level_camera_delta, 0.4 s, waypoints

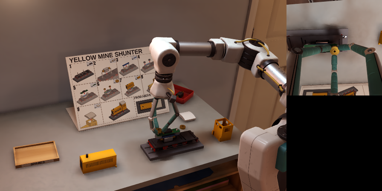R 101 774 1154, 0 100 0, -99 0 13, 20, tips 0 -15 199, 15 9 199, -15 9 199. Camera 878, 3 48 88, 100 -5 0

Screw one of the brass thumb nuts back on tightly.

R500505499500500500485t500506498i493495498m508496498
